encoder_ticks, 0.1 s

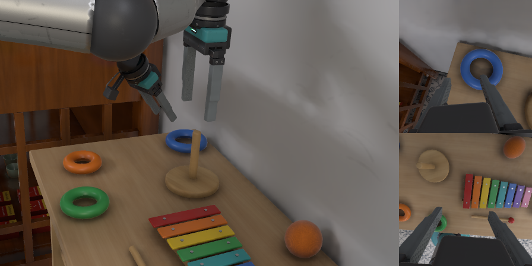R joints 82 24 -74 72 -101 99 -134, 500 -99 254, 0 0 -100, 0 -100 0, 80. L joints 48 34 -59 74 29 -62 60, 584 234 85, 55 14 -82, 31 -95 5, 50. Torso joints 212. Camera 131 -787 569, 43 79 -43, 89 -44 9
2981,2320,1202,2868,900,3179,527,80,2596,2436,1373,2885,2376,1347,2725,50,212

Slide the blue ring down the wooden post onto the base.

2988,2319,1204,2868,904,3186,527,80,2601,2441,1373,2896,2381,1338,2725,50,191
